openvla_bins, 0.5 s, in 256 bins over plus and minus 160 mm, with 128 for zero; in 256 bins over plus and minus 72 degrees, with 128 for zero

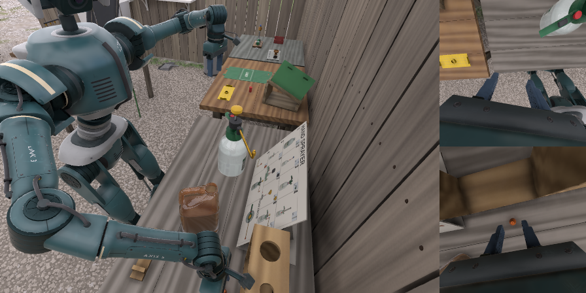R 9 378 597, 18 77 62, -25 64 -73, 38. L -21 -322 940, -5 73 68, -52 56 -64, 59. Base. Camera 746, 3 -74 -68

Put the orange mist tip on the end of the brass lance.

129 137 136 128 128 128 87 128 128 128 128 128 128 137 128 128 128
